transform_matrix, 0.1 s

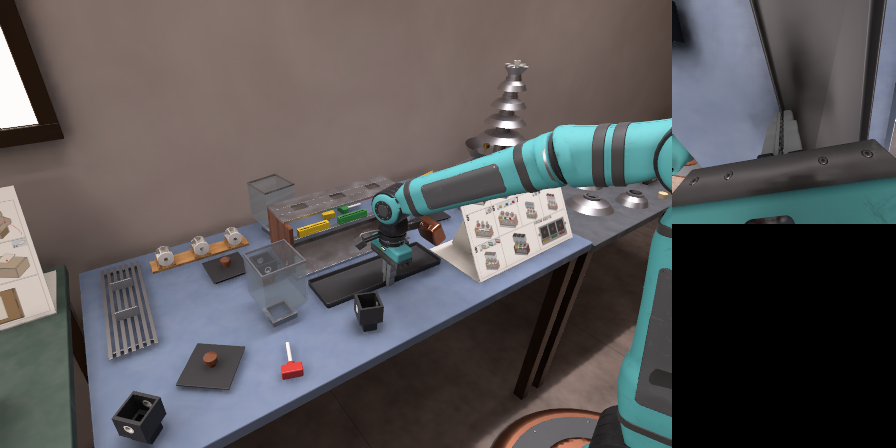R 648 15 19, 0 0 -100, 96 -28 0, 2. Base. Camera 172 704 668, 60 -62 -50, -72 -69 -1
matrix: 0.277 0.961 0.003 0.648 0.961 -0.277 -0.003 0.015 -0.002 0.004 -1.000 0.019; gripper: 0.002
base: 0.000 0.000 0.000

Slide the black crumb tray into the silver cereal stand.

matrix: 0.277 0.961 0.005 0.647 0.961 -0.277 -0.003 0.015 -0.002 0.005 -1.000 0.020; gripper: 0.000
